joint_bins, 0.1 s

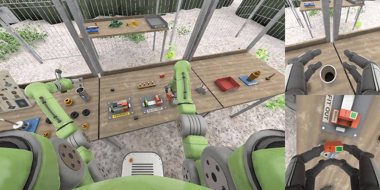R joints 3 -4 82 32 53 -140 23, 543 -223 110, 1 -1 -100, 88 47 0, 37, tips 18 -24 145, 18 29 146, -18 4 139, -18 -5 139. L joints 43 -13 74 57 66 -92 74, 587 467 213, 82 -6 -57, -8 -100 -1, 54, tips 18 35 147, 18 -35 146, -18 -35 146, -18 35 147. Torso joints 719. Base. Head 0 54. Camera 106 1 715, 58 0 -81, 0 -100 0

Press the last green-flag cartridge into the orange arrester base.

119 128 131 123 125 132 147 46 128 128 128 128 128 128 128 128 128 128 128 128 128 128 128 128 128 128 128 109 128 128 128 128 128 128 128 128 128 128 128 128 128 128 128 128 128 128
